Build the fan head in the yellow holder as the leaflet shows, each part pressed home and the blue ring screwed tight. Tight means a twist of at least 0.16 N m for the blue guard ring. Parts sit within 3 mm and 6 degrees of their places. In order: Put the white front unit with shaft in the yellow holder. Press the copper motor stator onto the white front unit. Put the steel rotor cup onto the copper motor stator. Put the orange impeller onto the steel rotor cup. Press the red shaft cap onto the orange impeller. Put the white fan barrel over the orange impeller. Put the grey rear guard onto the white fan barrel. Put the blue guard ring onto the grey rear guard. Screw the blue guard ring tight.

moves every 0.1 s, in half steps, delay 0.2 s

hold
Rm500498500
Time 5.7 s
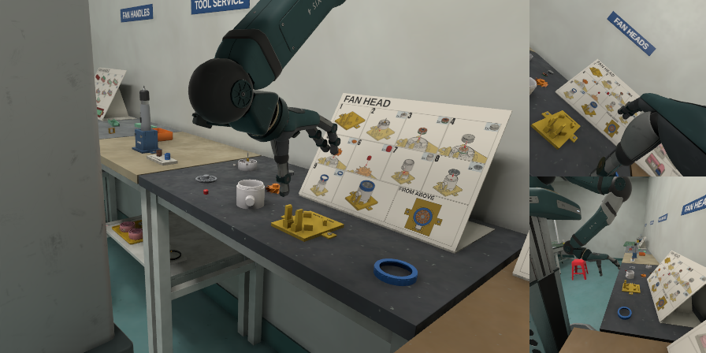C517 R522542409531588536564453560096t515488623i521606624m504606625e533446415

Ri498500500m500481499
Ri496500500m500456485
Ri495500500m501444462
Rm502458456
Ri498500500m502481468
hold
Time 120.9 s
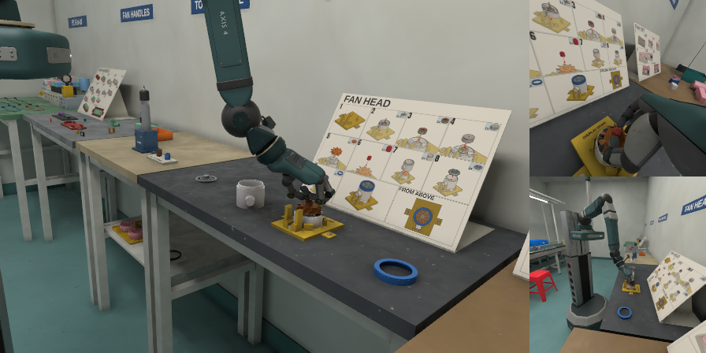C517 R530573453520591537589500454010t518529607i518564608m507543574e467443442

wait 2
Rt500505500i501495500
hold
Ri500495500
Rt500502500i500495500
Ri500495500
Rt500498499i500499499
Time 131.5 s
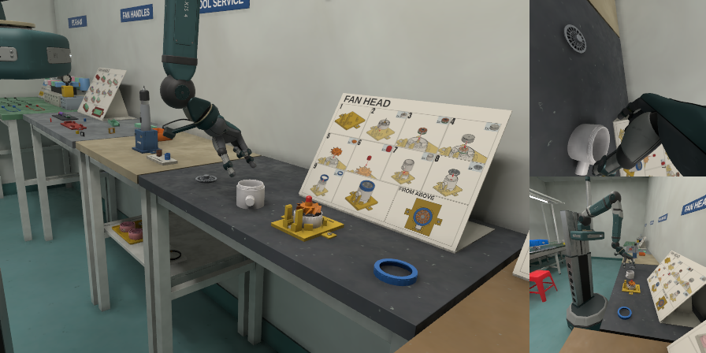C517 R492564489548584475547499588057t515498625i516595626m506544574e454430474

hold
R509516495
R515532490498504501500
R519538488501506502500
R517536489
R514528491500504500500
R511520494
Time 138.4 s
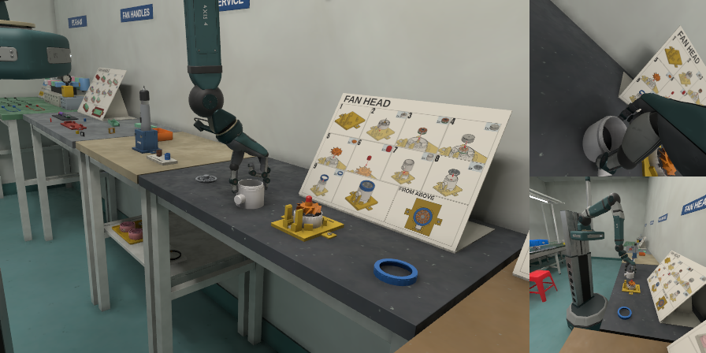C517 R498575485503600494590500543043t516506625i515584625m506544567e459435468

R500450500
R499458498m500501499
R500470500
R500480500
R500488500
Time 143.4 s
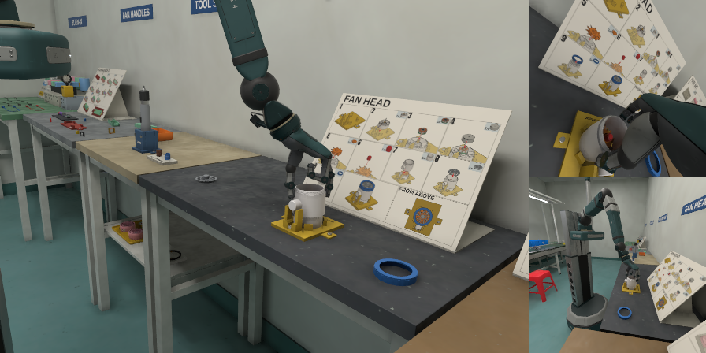C517 R530567452503600491598499518042t516507624i515583625m506544564e464435445

R499520498m500500499
R499518498496496500500
R499520498493492498500
R501520497498498501500
R501522497505508502500
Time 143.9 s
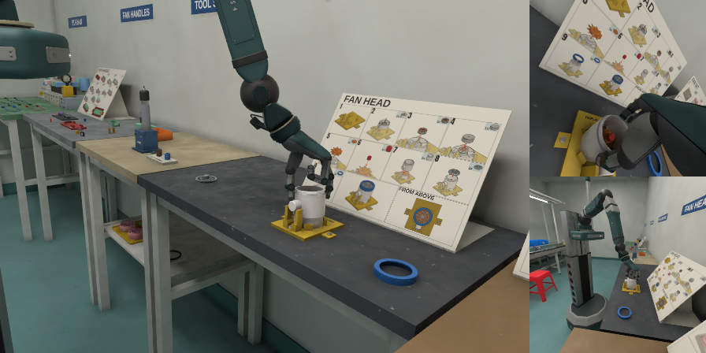C517 R530568452503599490598499520041t517508624i515583625m506545563e464436445

R500522496510514503500
R496524495510512503500
R493522498503502501500
R492522501496492500500
R494524502
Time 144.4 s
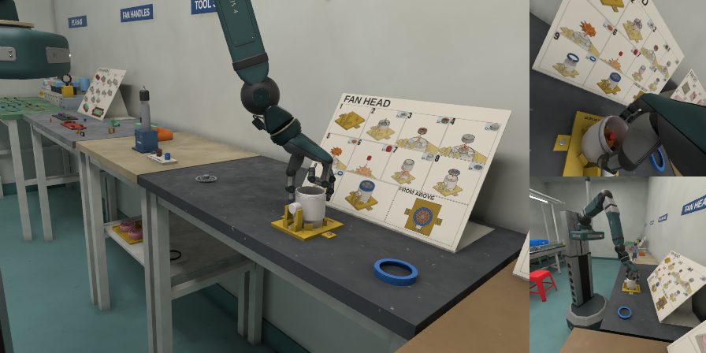C517 R530569452502600495599499513042t513507624i515583625m506545563e465437445

R498526501
R498526501499498503500
hold
hold
R496522501
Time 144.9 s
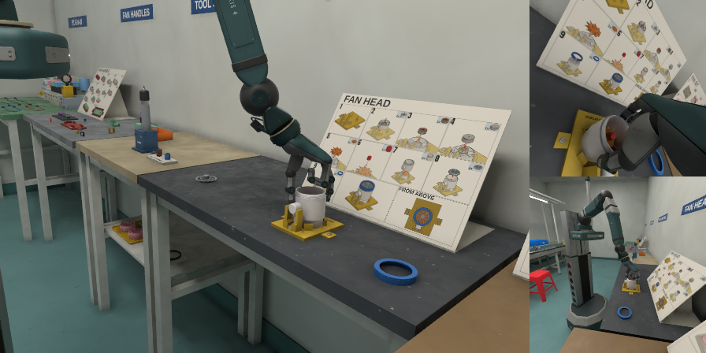C517 R530569452503600492598499517042t514507624i514583625m506545563e465437445

R496516501
R496508501
R498504501
R498502501
R496500501
hold
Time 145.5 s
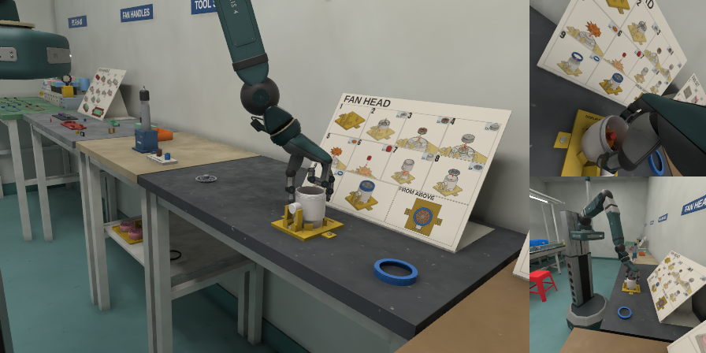C517 R530569452502600492598499518042t515507624i515583625m506545563e464436445

hold
Rt502528497i503473496
R500502500t501509500i501491500
Rt500499500i500501500
Rt500497500i500503500
Rt500495500i500505500
Rt500492500i500510500m500499505
Rt500495500i500508500m500498507
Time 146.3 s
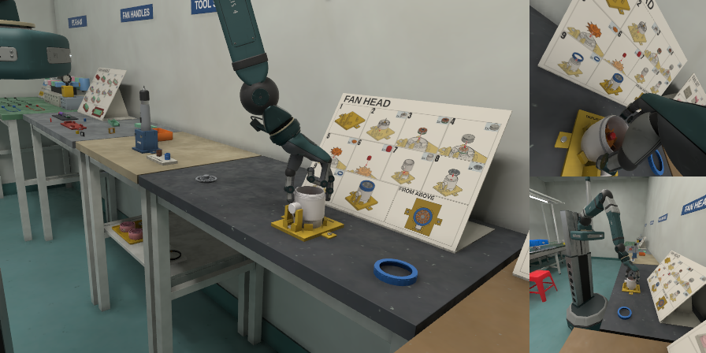C517 R529569452502600492598499518046t514504624i515586625m506545563e464436445

Rt501498500i501504500m500498508
R499500498t501501500m500500506
Ri500499500m500501504
R500498500t500501500
R500494500m500500502
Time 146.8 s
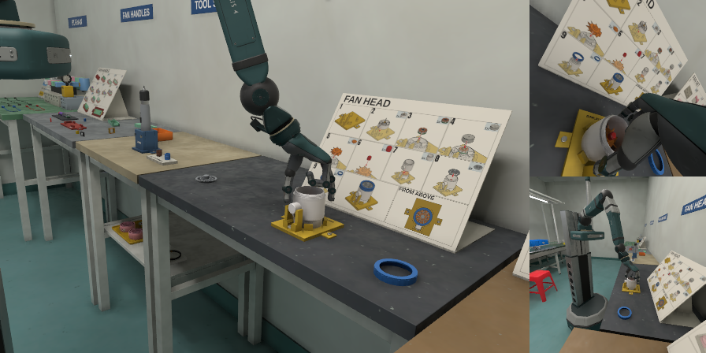C517 R529569452502600492598499518054t515499624i515594625m506543572e464436445

R500488500m500500501
R500478500
R500468500
R498456501
R499450503
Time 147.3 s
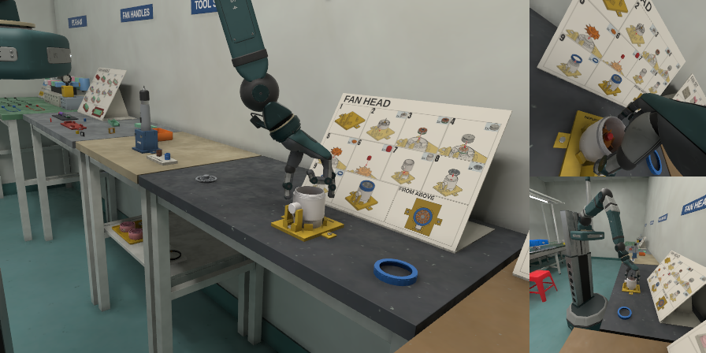C517 R529566452502600492598499518053t515500624i515593625m506543574e463433445

R500454504
R500464504
R499480503
R500490500
hold
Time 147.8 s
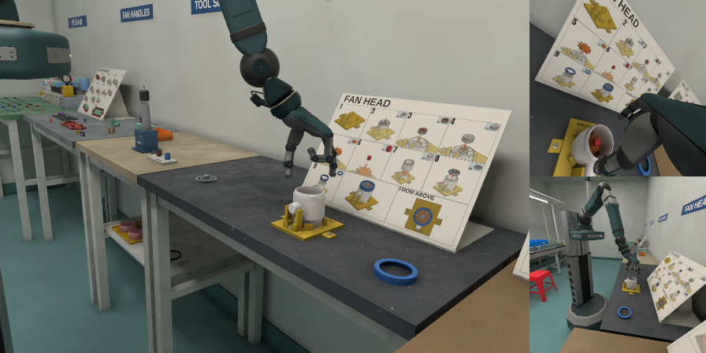C517 R529555453502600492598499518053t515500624i515593625m506543574e459425445

hold
hold
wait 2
R492500512502502499500t500513500i500487500
R483502522506502498500
R471504537509504496500t500512500i500488500
